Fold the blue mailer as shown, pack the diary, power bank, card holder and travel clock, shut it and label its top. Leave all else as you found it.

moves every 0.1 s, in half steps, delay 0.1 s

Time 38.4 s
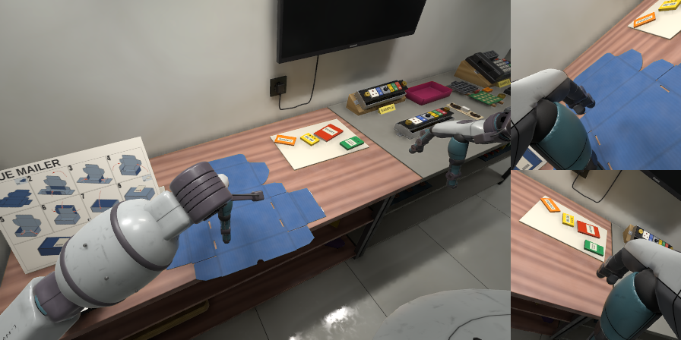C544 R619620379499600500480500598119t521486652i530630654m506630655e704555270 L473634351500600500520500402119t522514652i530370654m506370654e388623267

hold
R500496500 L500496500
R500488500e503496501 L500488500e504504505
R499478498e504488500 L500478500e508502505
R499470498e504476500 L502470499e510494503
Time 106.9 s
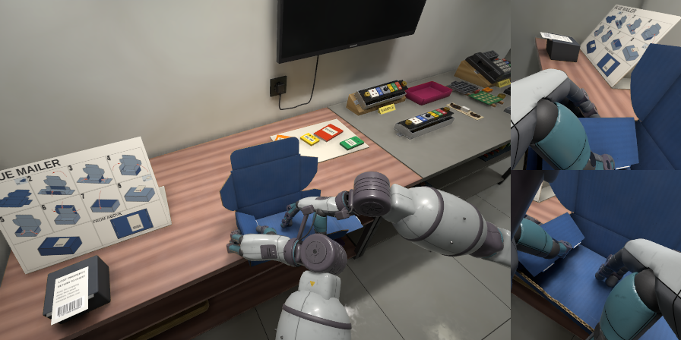C544 R528665350472591469440509580112t524491653i530624655m508622653e666643314 L487661350471566569595509531048t525477653i530410655m506408654e507665217

L500506504t497501500
hold
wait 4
Rt497505501i500498500m498500502
R497534499t497510502i500495501m498498502
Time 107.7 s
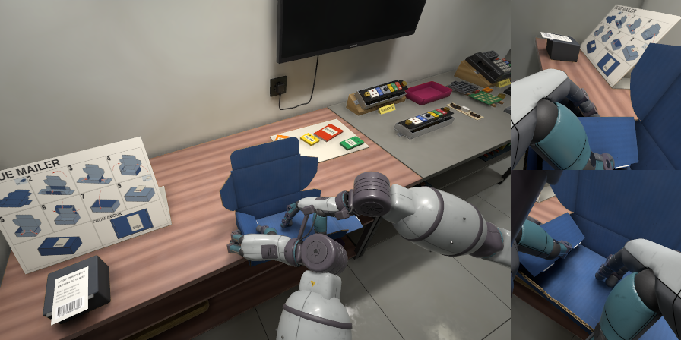C544 R528665350472591469440509580111t524491653i530623655m508622653e666643314 L488661350471566569595509531047t525476653i530409655m506408654e507666217

R496532500t498520503i499488502m498495502
R494532500t498532503i499481502m498490502
R494532500t499535502i499480502m498489502
R494532500t500528500i500485501m499486502
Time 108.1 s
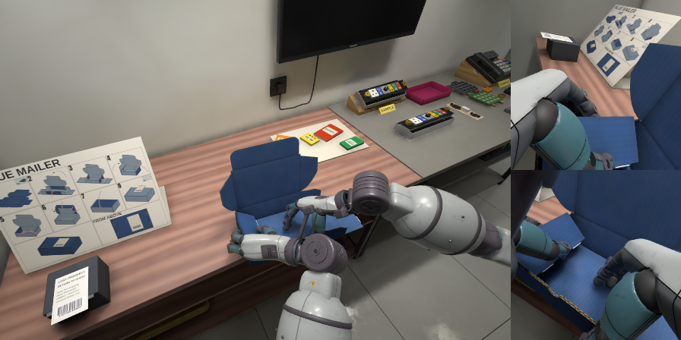C544 R527664351473591468439509579079t522513656i529605657m507619653e665643315 L488661350471566569595509531047t525476653i530409655m506408654e507666217

Rt501523497i500489499m499486501
Lt497498500i500505500m500505500
Rt501524493i500487495m498479499 Li500506499
Rt500514496i500495497m498483500 Lt497497500
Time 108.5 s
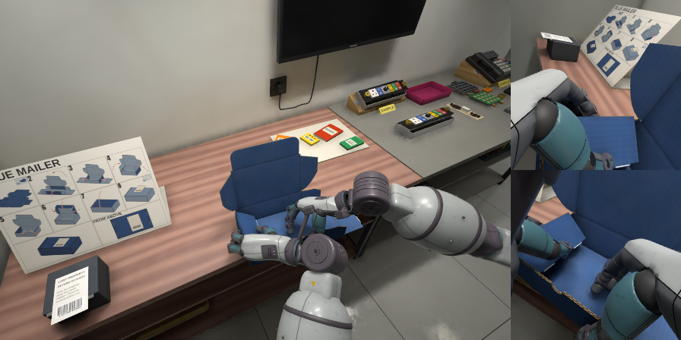C544 R527665351472591468439509579060t523522654i529592656m508611653e665643315 L488661350471566569594509531045t525476653i530410655m506411654e507666217

Rt499506498i500503499m498488501 Lt497496500i500505499
R496526506t499499500i501512501m498497502 Lt497495499i500505499
Rt499497500i501512501m498500502 L500506504t498494499
Rt499496500i500510500m498502502 Li500505499m500502499
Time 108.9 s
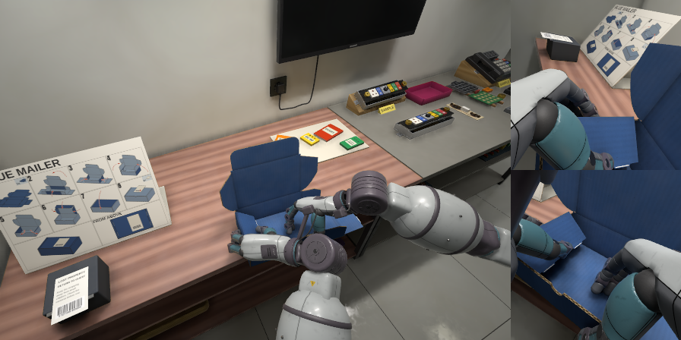C544 R526665351473591467439510579062t522517653i530598655m508601652e665643315 L488661350471566569595509531043t524475653i530411654m506411654e507666217

R500528500t499496500 L493500505502504489500t499497500i500502500m500501500
R500530500t500496500i500504500m498504502 L487494505508512469500t500501500i500499500m500499500e489500483
Ri500503500m498504503 L483490506509520462500e477498474
Rt500498500 L479490508509524462500t501500500i500499500m500500501e466494472
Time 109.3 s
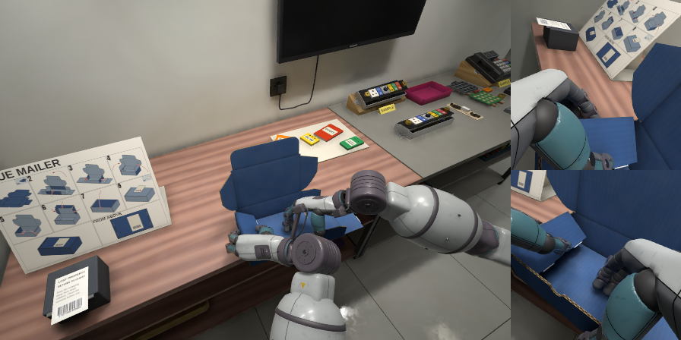C544 R526665351473590467439510578069t522512653i530604655m508600651e664643315 L487660350484567572596494526045t524476653i530411654m506411654e506666215

R502530499i500502500 L476490511505530468500e451488472
Rt500499500m498505503 L477490513503536475500t500499500i500499500m500499500e434482474
L480490514499540485500t501502500i500496500m500495499e423476482
R501532497t499499500 L483492517493542498500t499499500i500498500m500496499e416472493
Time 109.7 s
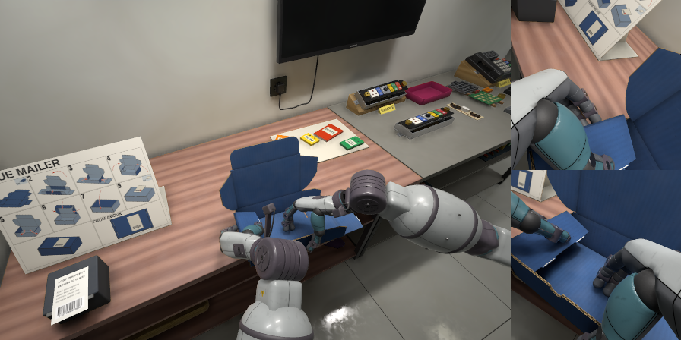C544 R526665351473590467439510578072t522510653i530606655m508600651e664643315 L484657353519565573596472500050t524479653i530409654m506409655e493662209

L484494521490540508500t499502500i500496500m500495500e415468502
L484496521491538510500t498500500m500498500
L487498518497532508500t498504499i501493500m500496500
L489500515503526503500t498501499i501496500m500499500
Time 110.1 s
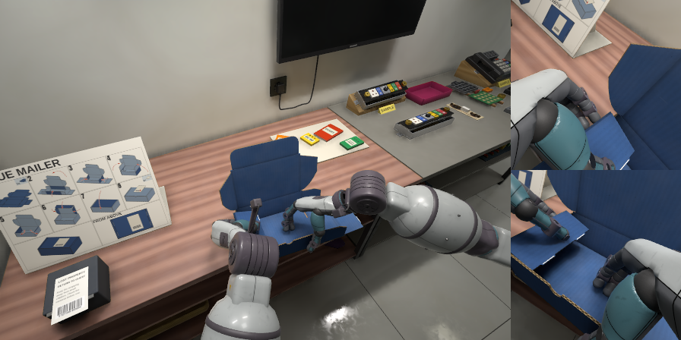C544 R526665351473591467439510578073t522509653i530606655m508599651e664643315 L482656356534570563594476476058t523483653i529404654m506405654e478656210

L490502514507520502500t498504499i501493500m500496500
L490500514509518501500t497502500i500498500m500498500
L493502515510522503500t498504500i500495500m500495500
L494502517509526501500t498507500i500494500m500493500
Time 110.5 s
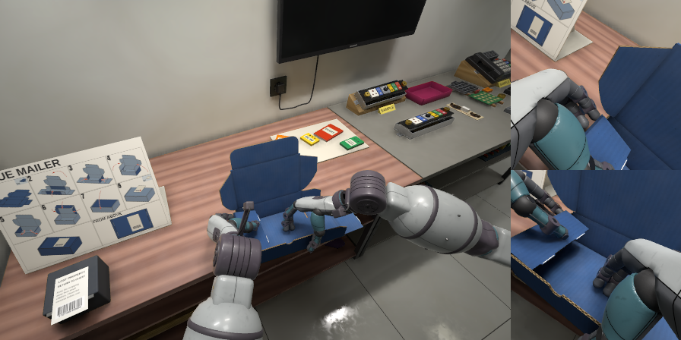C544 R526666351473591467439510578073t522509653i530606655m508600651e664643315 L482656358541568561590478463067t521488653i530399654m506401654e473654208

L497502520513532499500t498510500i500489500m500490500e447466484
L501500525516540498500t499513499i501486500m500489500
L506500521519546499500t499512499i500492500
L508498516522546500500i500498500
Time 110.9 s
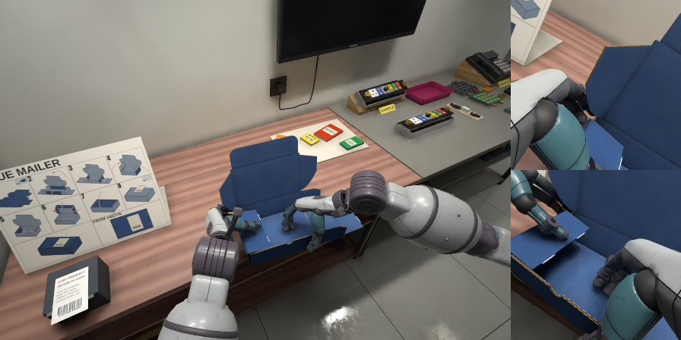C544 R526666351473591467439510578073t522509653i530606655m508599651e664643315 L482655362556562555578483439089t520498653i530387654m506390654e463647205

L506496504522534502500t500504500i500502500
L503494492523518504500
L507494480522508507500t500499500
L513496472519504506500t500496501
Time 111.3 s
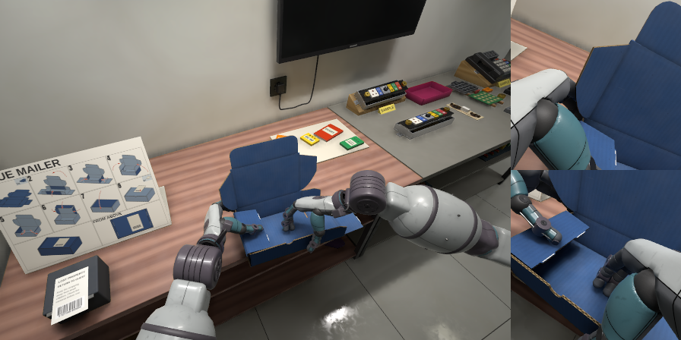C544 R526666351473591468439510578073t522509653i530606655m508599651e664643315 L485653361565555552563499423096t521504653i530387654m505386654e453639199

L510498477512502504500t500494501i500503500
Lt500486502i500509501m501505500
L503502501504500505500t501478501i500514501m501509500
L503508501506498511500t501476500i500516500m501511499
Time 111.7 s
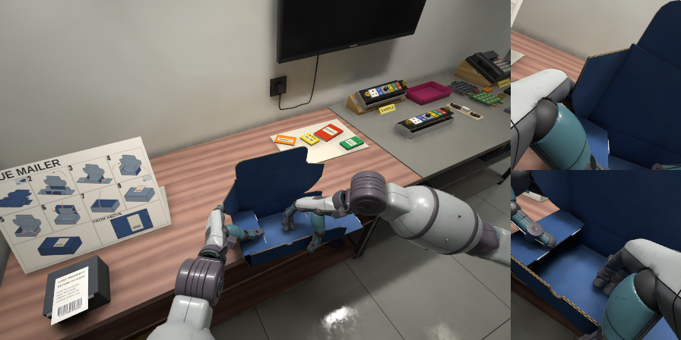C544 R526666351472591468439509579074t521509653i530606655m508599651e665643315 L486652358564554555563504422086t522496654i530391655m505386655e454639195

L503512501506498517500t500485500i500510500m501507500
L504514500506498517500t499493499i500510499m500509499
L503516501505500518500t497500499i500507499m500507499
L503520501503500518500t496503499i500504499m500506499
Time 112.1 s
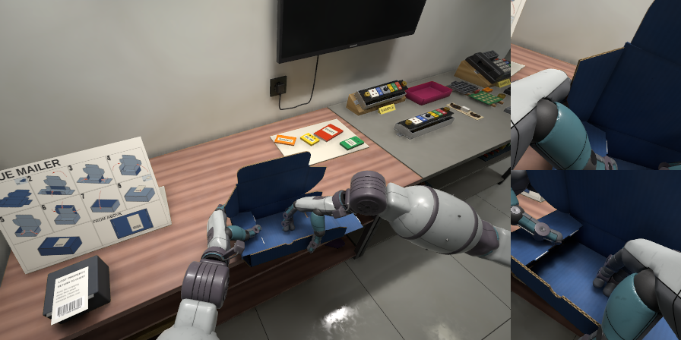C544 R526666351473591468439509578074t521509653i530606655m508599651e665643315 L486653358557558558562515423068t527482654i530396655m505391655e457642194

L503520501501500515500t494505500i500503500m500504500
L503518501501500508500t493506500i500502500
Lt492507500i500502500
Lt491508500i500502500m500503499
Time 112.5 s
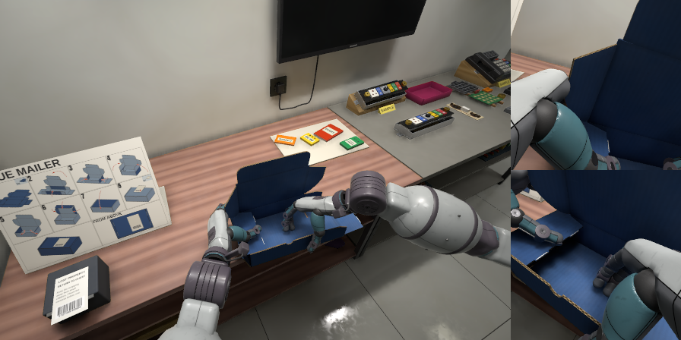C544 R526666351473591468439510578073t521509653i530606655m508599651e665643315 L485654358555561557561518423069t530483654i530395654m505391655e457642194

R504530499i500501500m498506504 Lt491509500
R507512495t500499500i500502500m498507504 Li500501500
R511486494t500501500i501500500m498506504
R513466495t500498500i500502500m498507503
R514450497496502500500t500501500i500499500m499502500 Lt491509499
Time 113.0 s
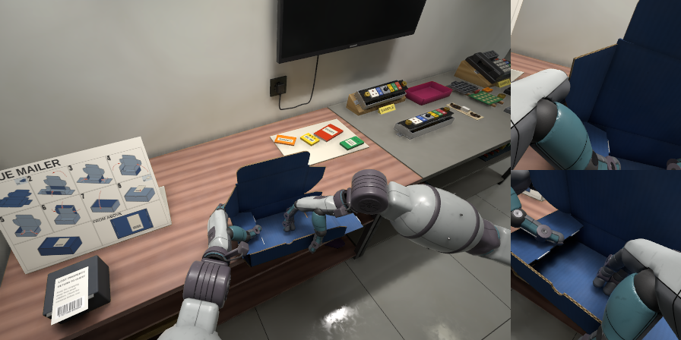C544 R527664350474590466439511578077t521509653i530607655m507605654e665643316 L485654358555561557561518423070t530483654i530395654m505391655e457642194

R519456499495506504500t500497500i500503500m500504500 Lt491509500
R523474504495510508500t500500501i500500499m500501500
R526486507496512512500t500496500i500504500m500504500
R528488506497512514500t500499500i500501500m500501500
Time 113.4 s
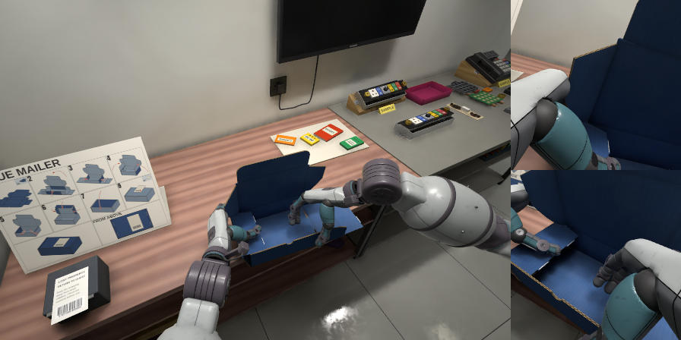C544 R531655350470589465442512580081t521507653i530608655m506609654e669641316 L485654358555561557561518423070t530484653i530395654m505392655e457642194

R530488506495512515500t500496500i500504501m500503500
R528488506495512515500t500499500i500501500m500501500
R528488506497512514500t500496500i500504500m500504500
R528488506497512514500t500499500i500501500m500502500
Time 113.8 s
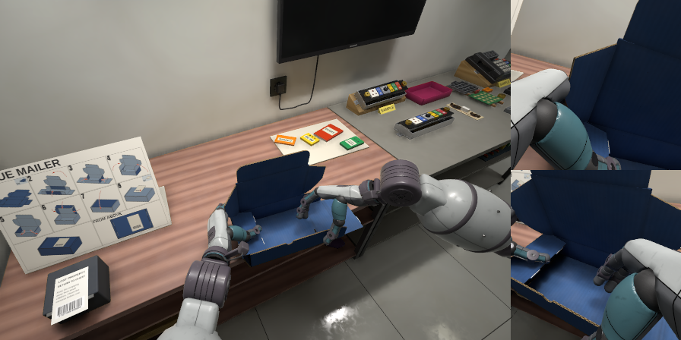C544 R537652352457584466448509585087t521504653i530612655m506611654e677641309 L485654358555561557561518423070t530484654i530395654m505392655e457642194

R528490506497512514500t500495500i500504500m500505500
R528488506497512514500t500499500i500501500m500501500
R529490508497512514500t500496500i500504500m500504500
R528494513497510514500t500499500i500501500m500501500
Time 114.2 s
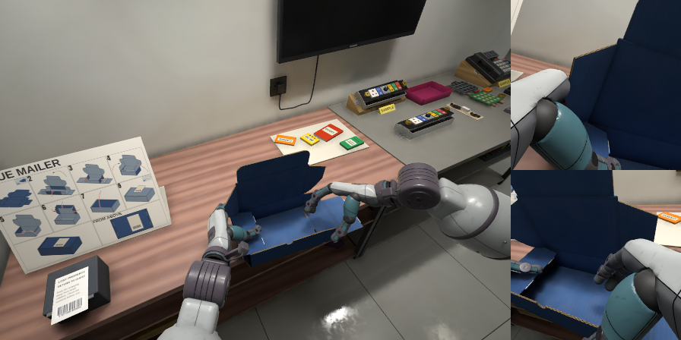C544 R543648353446578468456505589094t521501653i530615655m506615654e685641302 L485654358555561557561518423070t530484654i530395654m505392655e457642194

R529498515498510511500t500495500i500505500m500505500
R529498515498510511500t500499500i500501500m500501500
R529500515499508513500t500496500i500504500m500504500
R530500517499508513500t500499500i500501500m500501500
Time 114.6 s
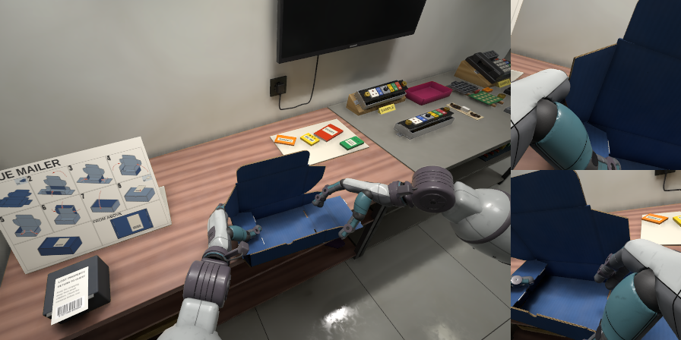C544 R549647356435571472463503593100t521497653i530618655m506618655e694639293 L485654358555561557561518423070t530484654i530395654m505392655e457642194

R530500517498510511500t500495500i500505500m500505500
R529498515498510511500m500502500
R529498515498508511500t500496500i500504500m500505500
R530500517499508513500m500502500
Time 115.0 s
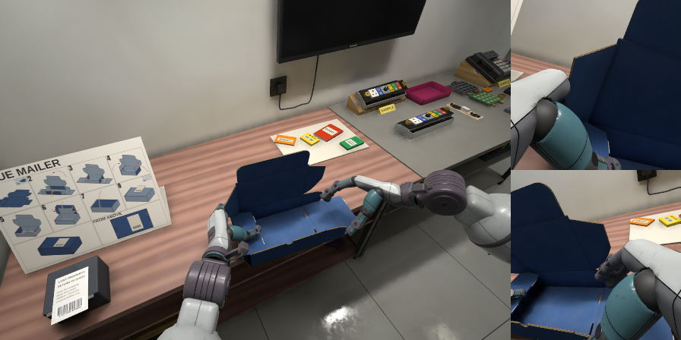C544 R555646360428565475468501595109t521493653i530623655m506622655e698638288 L485654358555561557561518423070t530484654i530395654m505392655e457642194

R525500516498508511500t501497500i500503500m500505500
R521502516499508509500t501495499i500506499m500507500
R512502510498506507500t501491497i500508497m500510498
R504502505t500489495i500510495m500511496
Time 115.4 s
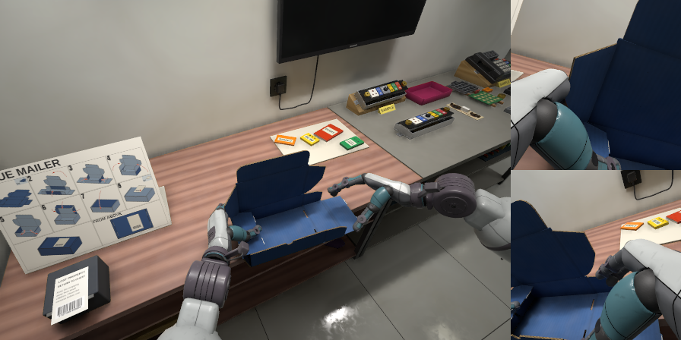C544 R560645363422559479474500596118t521489653i530628654m506627655e702637283 L485654358555561557561518423070t530484654i530395654m505392655e457642194

Rt500488493i500513493m500511493
Rt499487492i500514492m500511492
Rt499488493i500515490m500511492
Rt499491494i500511490m500509493
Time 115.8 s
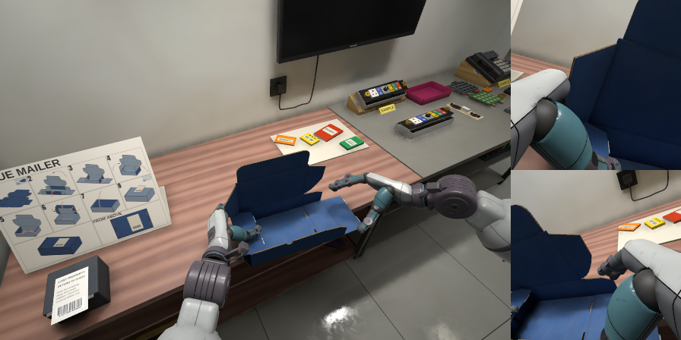C544 R561645364421557480475500597119t521474645i530640649m506642647e702637282 L485654358555561557561518423070t530484654i530395654m505392655e457642194

Rt500495496m500506496
R499500498
hold
hold
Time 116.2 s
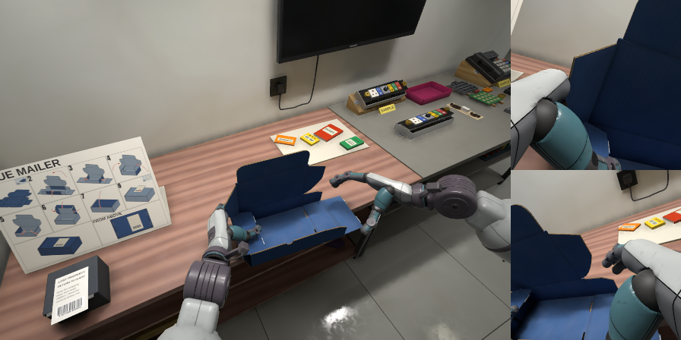C544 R561645363421557480475500597119t522472642i530649640m506649642e702638282 L485654358555561557561518423070t530484654i530395654m505392655e457642194

Rt500495498
hold
R499502503t500495498i500501500
R497502508501500502500t500496498i500503498m500503498
R493502511499502503500i500502498m500502498
R492504512499502503500t500496495i500505495m500505495
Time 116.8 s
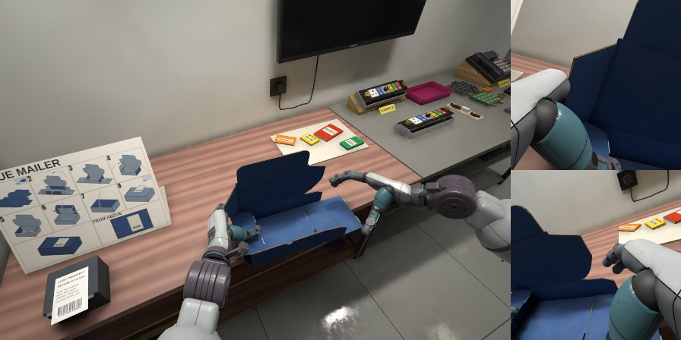C544 R560645364420556480475500597119t522465640i530651639m505651640e701638282 L485654358555561557561518423070t530484654i530395654m505392655e457642194

R492504512499502503500t500498499i500501499m500501499
R492502514499502503500t500497495i500504496m500504496
R492502514499502503500i500502498m500502498
R492502514500502504500t500495494i500505495m500506495
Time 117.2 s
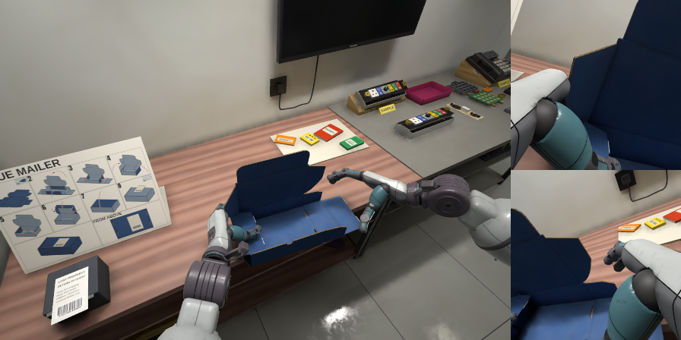C544 R558646367419555480477500597119t522461636i530654636m505654637e699639283 L485654358555561557561518423070t530484654i530395654m505392655e457642194

R489504511t500495495i500505495m500506495
R480512503
R469522497500502500500
R456530491
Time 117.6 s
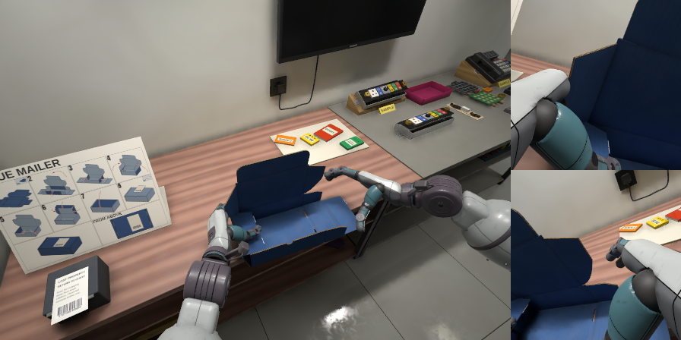C544 R555647368418554481477500597119t522457631i530659631m505660632e696642283 L485654358554561557561518423070t530484654i530395654m505392655e457642194

R448534488t500499499
R446534488
R449534489
R460526491
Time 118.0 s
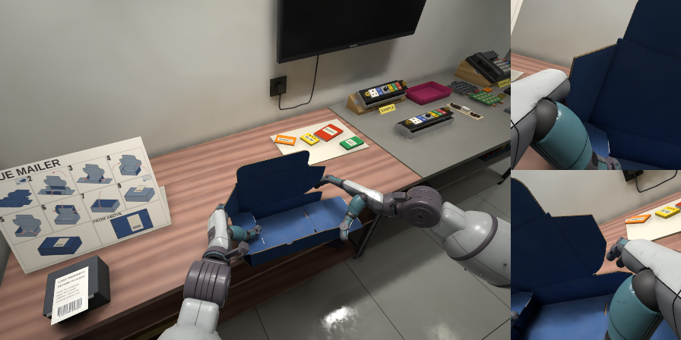C544 R543655365417553481478500597119t521456630i530659630m505661632e683651280 L485654358555561557561518423070t530484654i530395654m505392655e457642194

R472520494t500503502i499498503m500497503
R482512498t500506506i499494506m500493506
R488508502t500509509i500491509m500490509
R493506503t500511510i500489510m500489510
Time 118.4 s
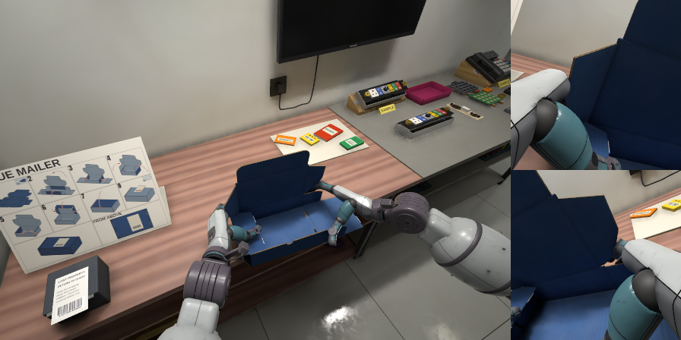C544 R539658365417553482478500598119t521460634i529657634m505656636e679653279 L485654358555561557561518423070t530484654i530395654m505392655e457642194

R491508499t500507507i501488510m500489509 L504516499
R487508499t500498498i501486510m500488508
R484510497t500499497i501497501m500500499
Rt499503500i501498500m500501498
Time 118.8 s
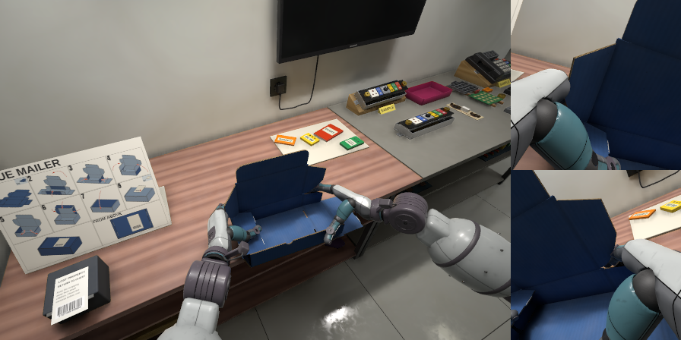C544 R538658366417553483480499598119t522463638i529648643m505645646e677654279 L485654358554561557561518423070t530484654i530395654m505392655e457642194

Rt499510505i501498499
Rt499512507i501495502
Rt500509505m500498500
R489510498t500506504
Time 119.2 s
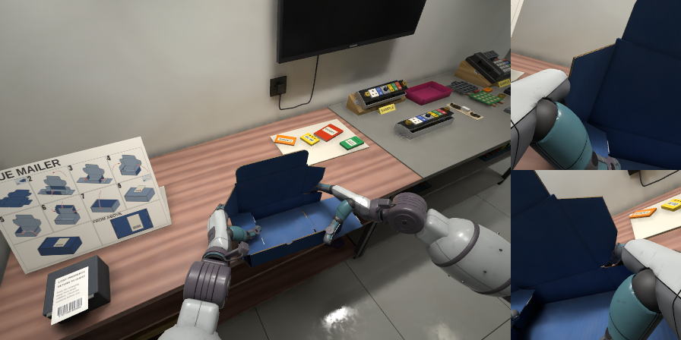C544 R538658365417553482479500598119t522466639i529649640m505648643e677654279 L485654358554561558561518423070t530484654i530395654m505392655e457642194

hold
hold
hold
R491510499 L501516504499498498500m501502500
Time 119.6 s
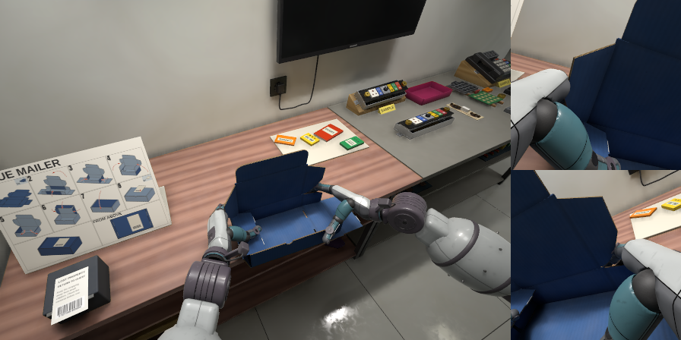C544 R538658365417553482479500598119t522468640i529649640m506647642e677654279 L485654358554561558561518423070t530484654i530395654m505392655e457642194

R493510498 L496516506496498495500i500501500e500502504
R495508498t498503501i501495503m500497501 L492516507493496494500t492507499i500499500m501501500e497500508
R497508499t496502501i501493504m500495503 L490516508493496494500t492505499e499500509
Rt496503502i501493505m500494504 L490514508495498493500t491507499i500495500m500496500
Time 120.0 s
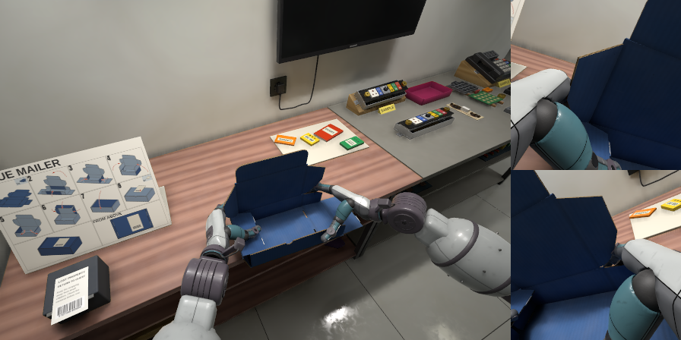C544 R538658366417553482479500598119t523471642i529648641m506646643e677654279 L484655359557560556563512423074t530489654i530395654m506393655e456641195

L490512508495498491500t489503500i500498500m500499500
Rt497504502i501494504 L487512505493494492500t488505500i500496500m500497500
L484512504490490491500t487502500i500499500m500499500
L481514501485482489500t486504499i500496500m500496500
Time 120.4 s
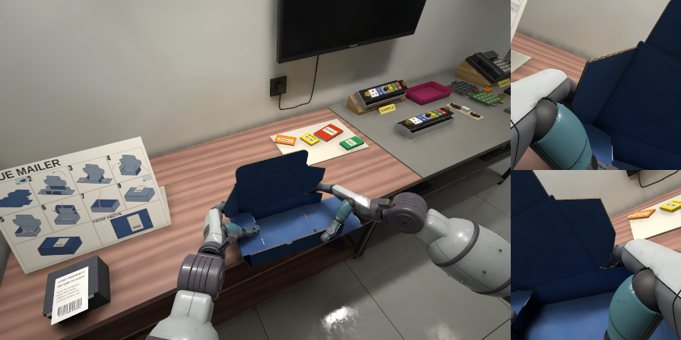C544 R538658366417553483480499598119t523473644i530645643m506644645e677654279 L482655360559558555566503425084t528496653i530391654m506391655e455641197

Rm500496501 L477514496481474488500t485505499i500494500m500494500
L481514490485468493500t486503499
Rt497504501i500494503m499494502 L487510482490464495500t486500499
Rm499494503 L490508478492460497500
